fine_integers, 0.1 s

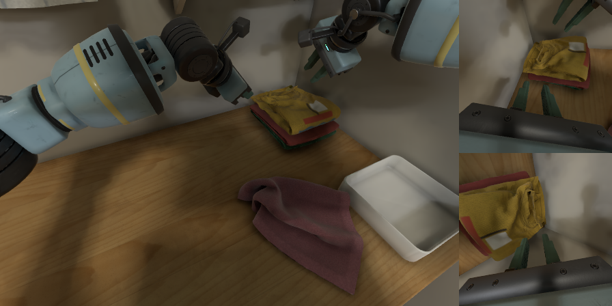R 770 -215 157, 56 10 -82, 74 38 56, 28. L 706 -35 145, 61 -47 -64, -78 -52 -36, 26. Base. Head 0 45. Camera 227 0 404, 71 0 -71, 0 -100 0
77038,-21522,15731,14356,22152,5689,2761,70579,-3483,14504,23424,-14965,12965,2553,0,0,0,-9,7851

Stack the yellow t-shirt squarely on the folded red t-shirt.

78418,-21450,14720,14303,22194,5898,2761,72299,-4727,13824,23290,-14868,12998,2553,2,-5,-1,-9,7841
